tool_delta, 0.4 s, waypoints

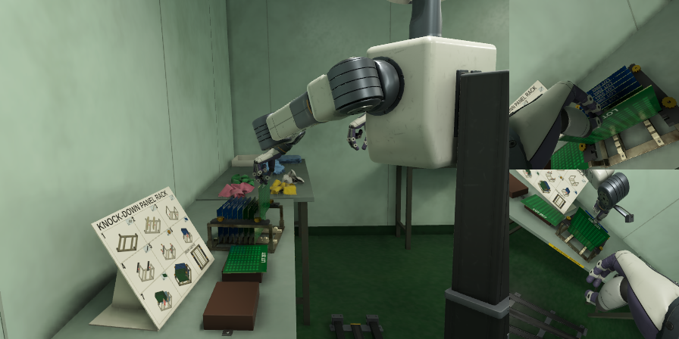R 401 162 1422, 0 100 0, -100 0 9, 11, tips 15 34 124, 23 60 125, 6 60 125, -10 40 66, -22 39 59. L 23 278 1407, -8 100 1, 98 8 -18, 0, tips 16 -40 124, 24 -51 125, 7 -52 125, -10 -43 56, -22 -42 51. Base. Camera 1336, -1 16 99, 100 5 0

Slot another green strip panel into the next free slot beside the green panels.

R501500500500500500501t500500500i500500500m500501500r500500500l500500500 L499501524500500500500t504479491i497510496m498509495r500500500l501501501
